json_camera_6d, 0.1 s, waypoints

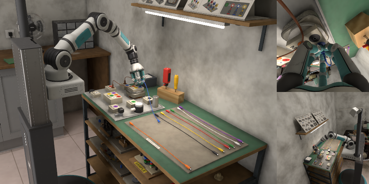R 13 -61 2008, 26 96 1, 59 -15 -79, 6, tips 0 -10 141, 10 -3 145, 7 9 144, -7 9 144, -10 -4 145. Base. Camera 817, 2 -92 -38
{"arm": {"position": [0.013, -0.061, 2.008], "rotation": [0.763, -0.214, 0.610, 0.591, -0.152, -0.792], "gripper": 0.006, "thumb": [0.000, -0.010, 0.141], "index": [0.010, -0.003, 0.145], "middle": [0.007, 0.009, 0.144], "ring": [-0.007, 0.009, 0.144], "little": [-0.010, -0.004, 0.145]}, "base": [0.000, 0.000, 0.000]}

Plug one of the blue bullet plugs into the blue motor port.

{"arm": {"position": [0.014, -0.045, 2.010], "rotation": [0.762, -0.213, 0.611, 0.591, -0.156, -0.791], "gripper": 0.026, "thumb": [0.000, 0.001, 0.134], "index": [-0.032, 0.012, 0.095], "middle": [-0.023, -0.020, 0.102], "ring": [0.022, -0.022, 0.100], "little": [0.031, 0.012, 0.096]}, "base": [0.000, 0.000, 0.001]}
